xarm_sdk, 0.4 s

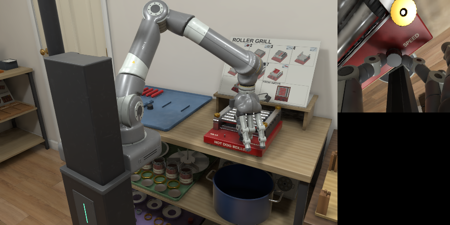R 397 -309 76, -1 0 -100, -66 -76 0, 25, tips 0 -24 175, 30 95 176, 0 23 177, -30 103 173. Base. Camera -592 -725 620, 72 58 -39, 61 -79 -5
arm.set_servo_cartesian([397.5, -308.9, 75.6, 179.7, 0.3, -40.9])
arm.set_gripper_position(137)
arm.move_thumb(0.0, -24.5, 175.2)
arm.move_index(30.3, 95.3, 176.2)
arm.move_middle(0.0, 23.4, 177.3)
arm.move_ring(-30.3, 102.8, 173.5)
base.move(0.0, 0.0, 0.0)

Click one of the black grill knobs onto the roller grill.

arm.set_servo_cartesian([397.6, -308.8, 70.2, 179.7, 0.3, -41.0])
arm.set_gripper_position(54)
arm.move_thumb(0.0, -1.9, 166.0)
arm.move_index(30.3, 94.9, 176.4)
arm.move_middle(0.0, -12.1, 160.8)
arm.move_ring(-30.3, 107.7, 169.5)
